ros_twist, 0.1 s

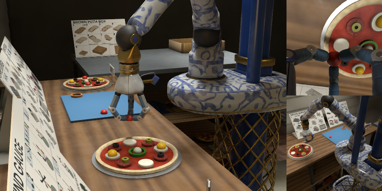R 459 272 84, 0 -2 -100, 34 94 -2, 22, tips 0 -19 131, 16 8 132, -17 9 132. Base. Camera 743 1281 459, -30 -91 -27, -95 31 -1

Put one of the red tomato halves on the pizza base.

twist: {linear: {x: 0.008, y: 0.271, z: -0.023}, angular: {x: -0.01, y: 0.00, z: 0.46}}
gripper: {position: 0.007}
thumb: {thumb_x: 0.000, thumb_y: 0.000, thumb_z: 0.000}
index: {index_x: 0.000, index_y: 0.000, index_z: 0.000}
middle: {middle_x: 0.000, middle_y: 0.000, middle_z: 0.000}
cmd_vel: {linear: {x: 0.000, y: 0.000}, angular: {z: 0.00}}
